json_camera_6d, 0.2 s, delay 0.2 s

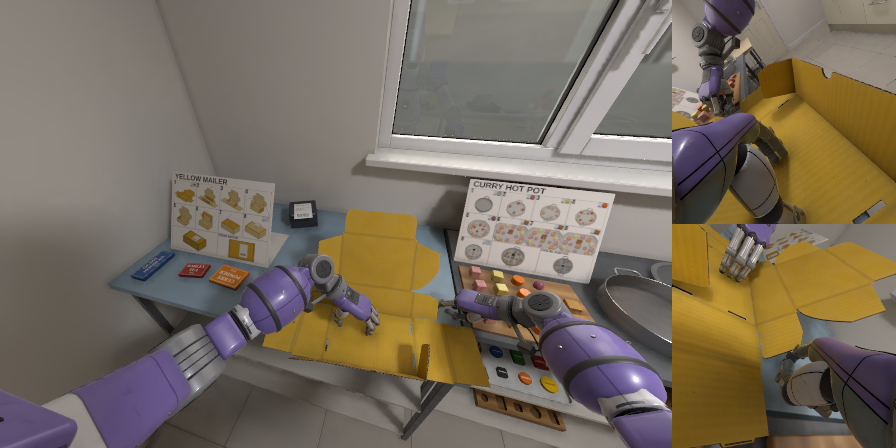R 352 271 652, -2 66 75, -74 -51 43, 0, tips 33 78 94, 28 109 122, 5 40 64, -10 37 59. L 51 284 617, 1 80 60, -97 -14 19, 63, tips 14 -6 124, 21 -84 125, 5 -84 125, -12 -86 122. Base. Camera 1395, 0 -80 -60
{"right": {"position": [0.352, 0.271, 0.652], "rotation": [-0.667, 0.548, -0.506, -0.745, -0.512, 0.428], "gripper": 0.000, "thumb": [0.033, 0.078, 0.094], "index": [0.028, 0.109, 0.122], "middle": [0.005, 0.040, 0.064], "ring": [-0.010, 0.037, 0.059]}, "left": {"position": [0.051, 0.284, 0.617], "rotation": [-0.238, 0.586, -0.774, -0.971, -0.137, 0.195], "gripper": 0.063, "thumb": [0.014, -0.006, 0.124], "index": [0.021, -0.084, 0.125], "middle": [0.005, -0.084, 0.125], "ring": [-0.012, -0.086, 0.122]}, "base": [0.000, 0.000, 0.000]}

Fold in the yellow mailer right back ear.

{"right": {"position": [0.333, 0.287, 0.629], "rotation": [-0.719, 0.534, -0.445, -0.693, -0.600, 0.400], "gripper": 0.000, "thumb": [0.033, 0.078, 0.094], "index": [0.029, 0.110, 0.121], "middle": [0.005, 0.040, 0.064], "ring": [-0.010, 0.037, 0.059]}, "left": {"position": [0.049, 0.294, 0.622], "rotation": [-0.238, 0.581, -0.778, -0.971, -0.126, 0.203], "gripper": 0.061, "thumb": [0.015, -0.009, 0.124], "index": [0.021, -0.085, 0.125], "middle": [0.004, -0.085, 0.125], "ring": [-0.012, -0.086, 0.122]}, "base": [0.000, 0.000, 0.000]}
